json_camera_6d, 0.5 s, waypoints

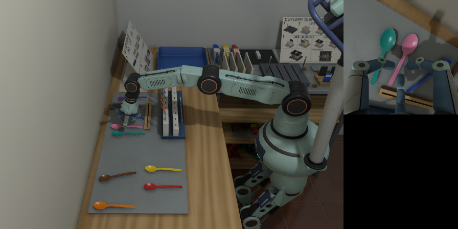R -232 41 1609, -23 74 63, 6 -64 77, 28, tips 0 -22 132, 19 11 132, -19 11 133. Base. Camera 1973, 2 -76 -65
{"arm": {"position": [-0.232, 0.041, 1.609], "rotation": [-0.971, -0.215, -0.103, 0.060, -0.639, 0.767], "gripper": 0.028, "thumb": [0.000, -0.022, 0.132], "index": [0.019, 0.011, 0.132], "middle": [-0.019, 0.011, 0.133]}, "base": [0.000, 0.000, 0.000]}

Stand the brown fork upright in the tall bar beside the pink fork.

{"arm": {"position": [-0.232, 0.041, 1.609], "rotation": [-0.971, -0.214, -0.103, 0.059, -0.639, 0.767], "gripper": 0.028, "thumb": [0.000, -0.022, 0.132], "index": [0.019, 0.011, 0.132], "middle": [-0.019, 0.010, 0.133]}, "base": [0.000, -0.037, 0.000]}
